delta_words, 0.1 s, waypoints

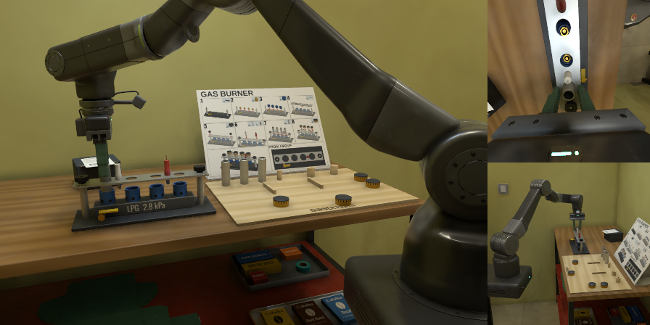R -310 206 789, 0 100 0, 30 0 -95, 34. Base. Camera 325, 0 24 97, 100 1 0

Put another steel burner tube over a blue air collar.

R up 20 tipaway 0 B500500500
